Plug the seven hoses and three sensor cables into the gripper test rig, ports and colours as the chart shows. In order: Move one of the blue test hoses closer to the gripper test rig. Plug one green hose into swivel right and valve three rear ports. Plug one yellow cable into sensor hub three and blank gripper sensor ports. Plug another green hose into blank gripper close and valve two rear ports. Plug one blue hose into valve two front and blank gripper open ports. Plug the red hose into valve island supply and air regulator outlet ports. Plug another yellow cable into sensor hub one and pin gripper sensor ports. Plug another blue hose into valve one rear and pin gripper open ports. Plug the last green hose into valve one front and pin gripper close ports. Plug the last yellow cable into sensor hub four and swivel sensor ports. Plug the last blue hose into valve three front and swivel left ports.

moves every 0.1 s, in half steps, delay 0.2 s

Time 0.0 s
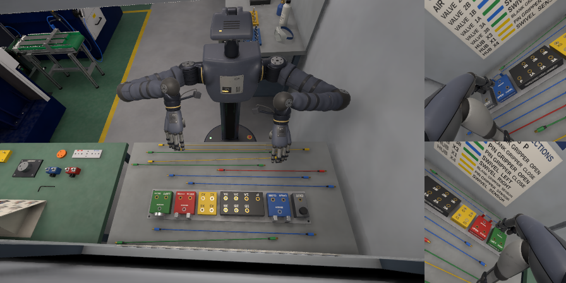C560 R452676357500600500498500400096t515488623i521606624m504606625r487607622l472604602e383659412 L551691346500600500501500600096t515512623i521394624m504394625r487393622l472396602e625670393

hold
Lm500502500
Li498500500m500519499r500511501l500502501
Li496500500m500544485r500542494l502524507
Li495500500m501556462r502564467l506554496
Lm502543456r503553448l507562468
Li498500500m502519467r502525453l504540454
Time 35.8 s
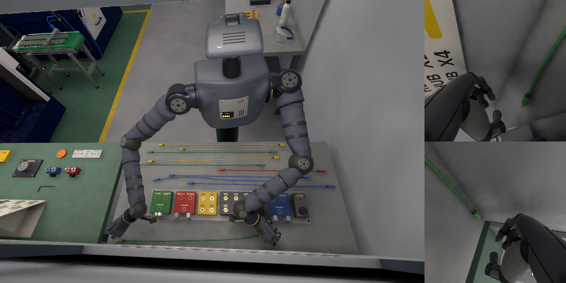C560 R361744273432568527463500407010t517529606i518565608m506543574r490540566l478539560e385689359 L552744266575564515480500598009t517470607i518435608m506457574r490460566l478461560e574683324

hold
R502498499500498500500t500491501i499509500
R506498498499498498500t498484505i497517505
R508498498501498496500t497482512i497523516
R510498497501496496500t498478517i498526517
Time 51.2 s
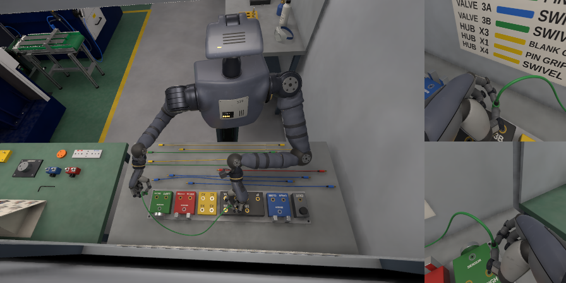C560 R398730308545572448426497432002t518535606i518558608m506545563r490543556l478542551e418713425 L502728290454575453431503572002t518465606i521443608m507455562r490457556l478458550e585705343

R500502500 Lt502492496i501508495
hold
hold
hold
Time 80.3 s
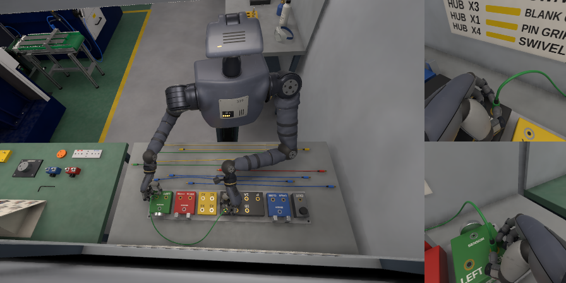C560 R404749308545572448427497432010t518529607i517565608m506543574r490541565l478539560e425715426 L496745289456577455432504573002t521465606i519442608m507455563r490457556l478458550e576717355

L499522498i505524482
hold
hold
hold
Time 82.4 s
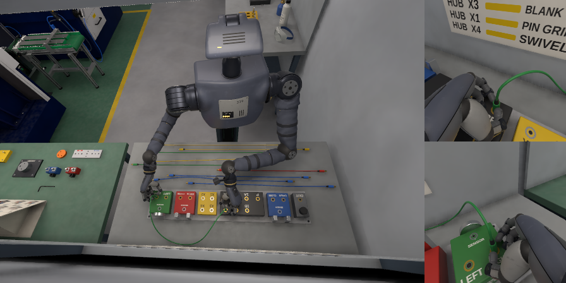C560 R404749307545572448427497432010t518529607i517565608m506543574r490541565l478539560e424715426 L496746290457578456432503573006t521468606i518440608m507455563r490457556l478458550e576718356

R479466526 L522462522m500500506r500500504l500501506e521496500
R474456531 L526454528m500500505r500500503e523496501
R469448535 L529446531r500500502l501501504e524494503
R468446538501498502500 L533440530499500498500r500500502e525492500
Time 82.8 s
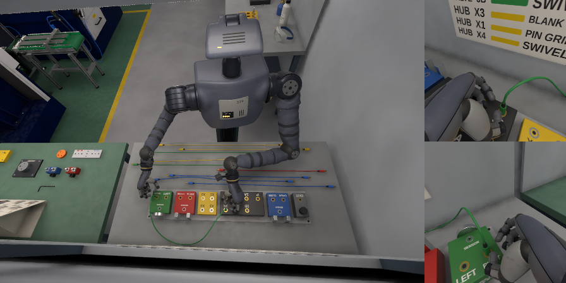C560 R400743311545572448427497432010t518529607i517565608m506543574r490541565l478539560e422711430 L500739293457578456432503573010t518471607i517435608m507457571r490459562l478460555e579717356

R480450523506494513500 L531440517502502493500r500500502e517486488
R494458506512492524500 L528444504505504488500r500500502e511482475
R501460497515490529500 L528450497506506486500e510478472
R501460497516488531500 L534456493508506485500r500501501e514476472
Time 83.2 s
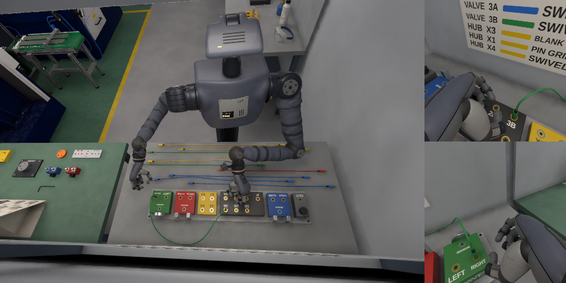C560 R394732319543575450428495430010t518529607i517565608m506543574r490541565l478539560e416703436 L506726299458579456432505573010t518471606i517435608m507457574r490459564l479461559e584715355

R501460497514488531500 L540462494507506483500
R502460499514488529500 L546468494507506483500
R502460499514488529500 L552478492507508483500
R503462497514488529500 L555486489507508481500
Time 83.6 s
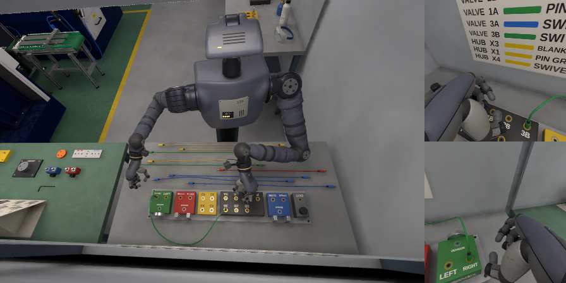C560 R394723319528588462437487424010t518529607i517565608m506543574r490541565l478539560e408699434 L514717298466586462436509577010t518471606i517435608m507457574r490460566l479461559e588710349

R504468492514488529500 L555490489507506481500e544470492
R503474489516488531500 L555492489507506481500
R503482482516488531500 L557496488507508481500
R505488475514488529500 L557498488507508483500
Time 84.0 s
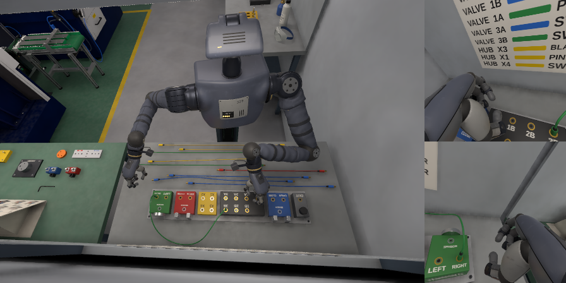C560 R394716319512595472446483418010t518529607i517565608m506543574r490541565l478539560e399695430 L525713297475591468442512580010t518471606i517435608m507457574r490460566l479461559e596704347

R504492473514488529500 L557498488507508483500
R504496472514488529500 L559498487507506483500
R505498469514488529500 L559500487507506481500
R505500469514490529500 L557500488507508481500e543468509
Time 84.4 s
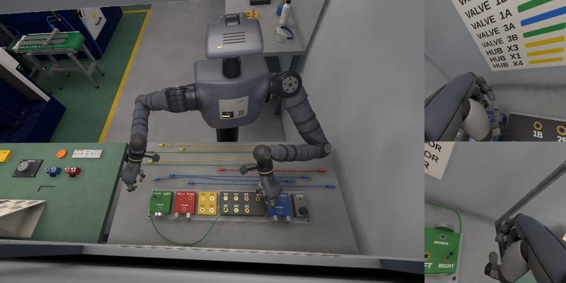C560 R393713314489598485459481411010t518529607i517565608m506543574r490541565l478539560e389690420 L540713294487596475449516585010t518471606i517435608m507457574r490460566l479461559e606698349

R505500469514490531500e455454430 L558500490507508483500e541466510
R505500469516488531500 L558500490509506482500e538470513
R505498469515488529500 L559498487507506481500
R503500470514488529500 L557500488507508481500
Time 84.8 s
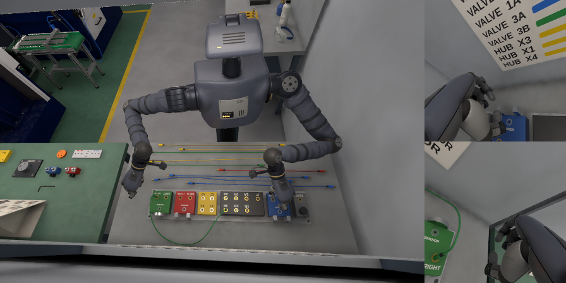C560 R393712308467594493471483406010t518529607i517565608m506543574r490541565l478539560e379682405 L553713292500598480456517588010t518471606i517435608m507457574r490460566l479461559e616692352

R505500471514488529500 L558500490507508483500
R505502471514488529500 L557500488507508483500
R504500473512490525500 L553500489505506484500
R501500477512492524500e500358393 L546500492506506486500
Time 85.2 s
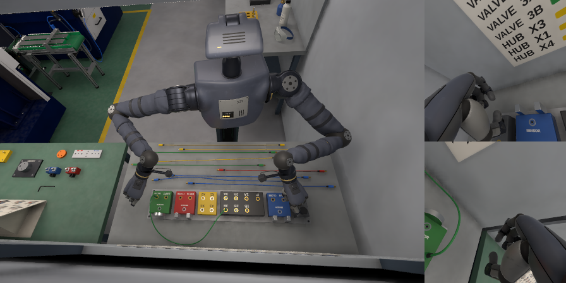C560 R394712301447585499484489402010t518529607i517565608m506543574r490541565l478539560e372668388 L566713290512598486464518592010t518471606i517435608m507457574r490460566l479461559e623686355

R499500477512492525500e522348384 L546500492506506486500
R502502474513490527500e545386383 L553500489505506484500
R507500477511490522500e540434416 L548500491506506486500
R506500487 L524500497
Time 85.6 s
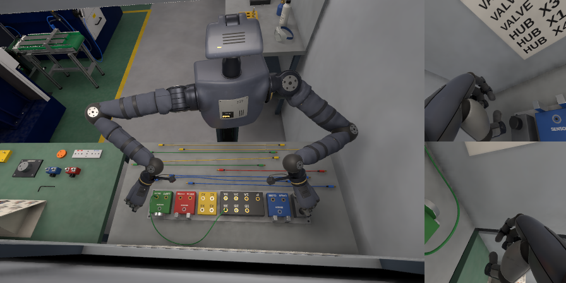C560 R393712296430572502492496400010t518529607i517565608m506543574r490541565l478539560e372640364 L578712287524597490471517594010t518471606i517435608m507457574r490460566l479461559e628681359

R499498498501498502500
hold
R498500501
hold
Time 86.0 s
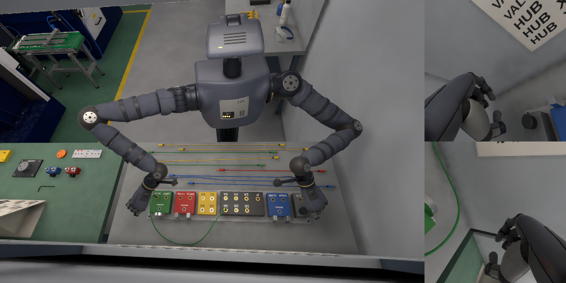C560 R394711292423564502497500400010t518529607i517565608m506543574r490541565l478539560e378631353 L585713286529595492474516595010t518471606i517435608m507457574r490460566l479461559e630679361

hold
hold
hold
B495500500
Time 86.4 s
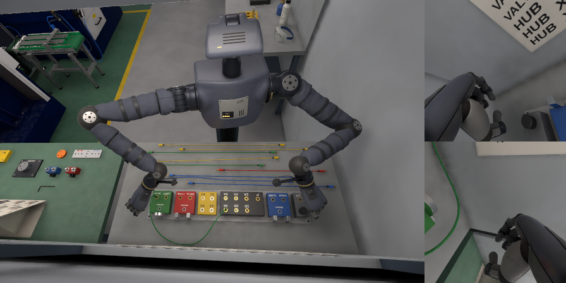C560 R393712292423564502497500400010t518529607i517565608m506543574r490541565l478539560e378631353 L584713286529595491474517595010t518471606i517435608m507457574r490460566l479461559e630679361

B486500500
B476500499
R501496508500500500500 B466500498
B456500498
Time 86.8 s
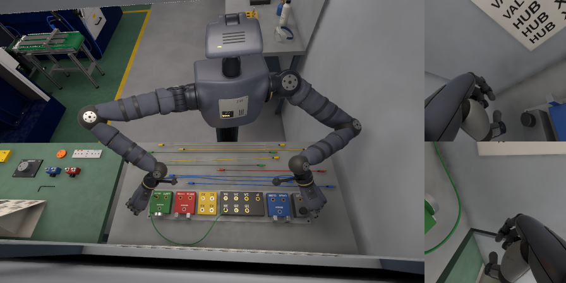C560 R393712294423564502497500400010t518529607i517565608m506543574r490541565l478539560e378631355 L584713288529595492474516595010t518471606i517435608m507457574r490460566l479461559e630679364

B449500498
B443500498
B438500498
B435500499
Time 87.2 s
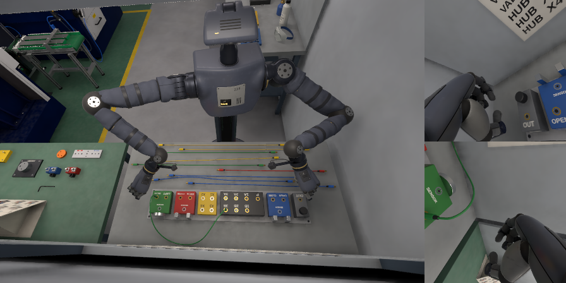C560 R392712310423564503497501400010t518529607i517565608m506543574r490541565l478539560e376631374 L583713304529595492474516595010t518471606i517435608m507457574r490460566l479461559e628679382

B434500499
B435500499
B437500499
B441500500
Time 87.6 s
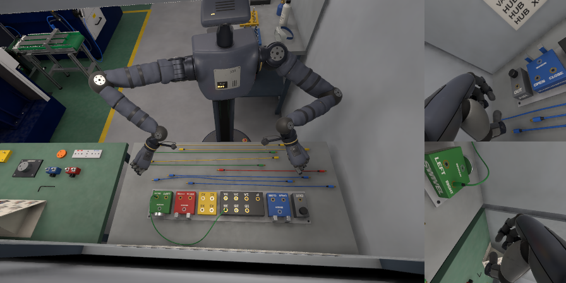C560 R388712342423564503497500400010t518529607i517565608m506543574r490541565l478539560e372631402 L579712335529595491474517595010t518471606i517435608m507457574r490460566l479461559e625679410

B447500500
B454500500
B462500500
B471500500
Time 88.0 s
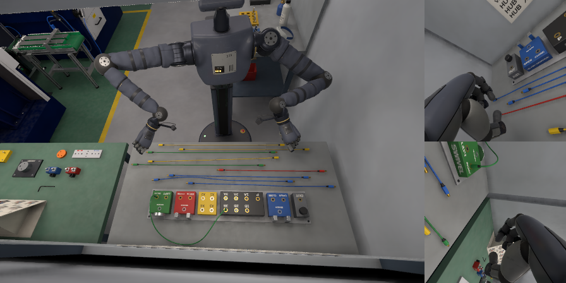C560 R385711369423564503497500400010t518529607i517565608m506543574r490541565l478539560e369631429 L576712362529595491475517595010t518471606i517435608m507457574r490460566l479461559e622679436

B482500499
R501502496 B492500500
hold
hold
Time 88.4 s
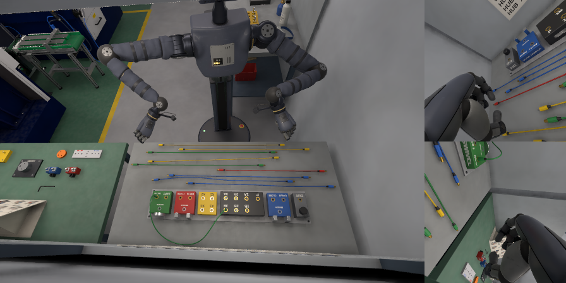C560 R383711382423564503497500400010t518529607i517565608m506543574r490541565l478539560e368631442 L574712375529595491475517595010t518471606i517435608m507457574r490460566l479461559e620679449

hold
hold
hold
hold
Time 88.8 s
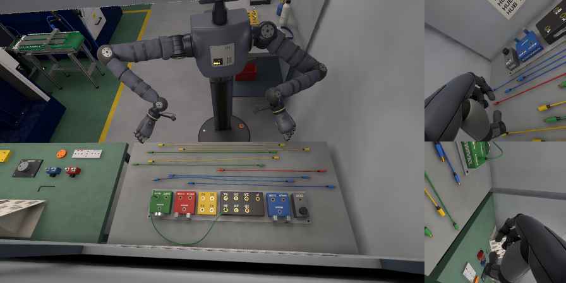C560 R383712382423564503497501400010t518529607i517565608m506543574r490541565l478539560e368631443 L574713374529595491475516595010t518471606i517435608m507457574r490460566l479461559e620679449

hold
hold
R496500501
R490498507499502503500
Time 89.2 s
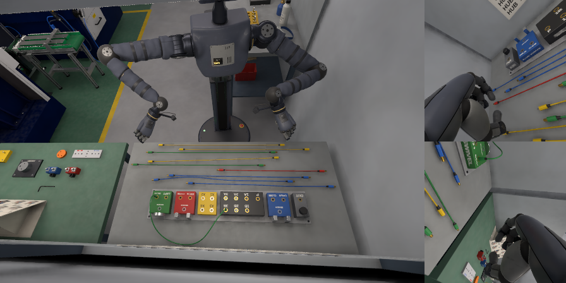C560 R383712382423564503497500400010t518529607i517565608m506543574r490541565l478539560e368631442 L574712375529595491475517595010t518471606i517435608m507457574r490460566l479461559e620679449

R479496513499504504500
R468496519499506504500
R462498525497510505500e481518540
R460504532497510505500e482524543
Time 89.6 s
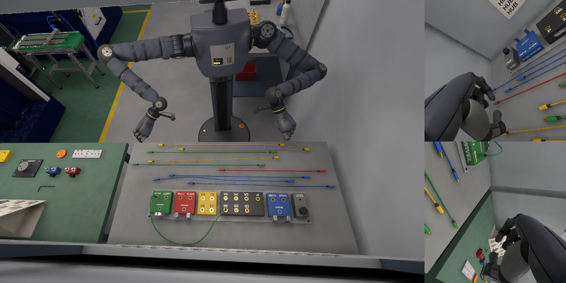C560 R381711383422563504495500400010t518529607i517565608m506543574r490541565l478539560e367632445 L574712375529595491475517595010t518471606i517435608m507457574r490460566l479461559e620679449

R465510534499510504500e483536545
R476516535501508504500e484550547
R486524534501506502500e487560546
R501532529502504499500e493568536
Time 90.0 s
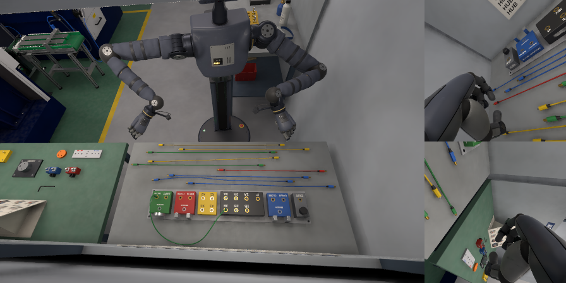C560 R373712389421561508489498401010t518529607i517565608m506543574r490541565l478539560e362638455 L574713375529595491475516595010t518471606i517435608m507457574r490460566l479461559e620679449

R518536524e496576528 Le499502498
R534538514501498497500e502578518
R549534501501494496500e509580508
R556532497503492495500e514576498
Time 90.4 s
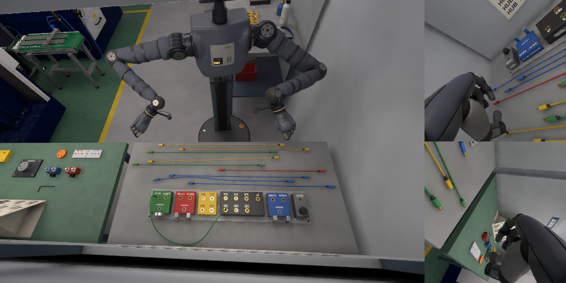C560 R372719397421560512484500401010t518529607i517565608m506543574r490541565l478539560e360652463 L574713375529595491475517595010t518471606i517435608m507457574r490460566l479461559e620679449

R558524492501492496500e515564489
R557520488499490496500e518556484
R550514486499490496500e516544484
R541508489499492498500e514532485
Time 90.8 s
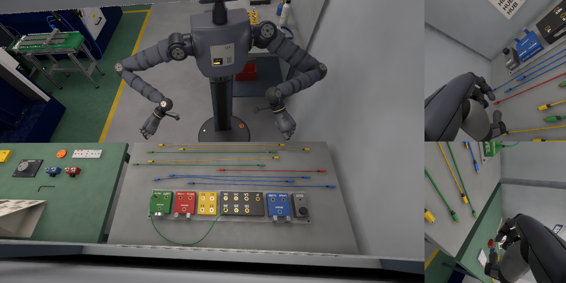C560 R382725396423563509489501401010t518529607i517565608m506543574r490541565l478539560e363669463 L574713375529595491475517595010t518471606i517435608m507457574r490460566l479461559e620679449

R529504493497494499500e511520488
R514502498
R504500499
hold
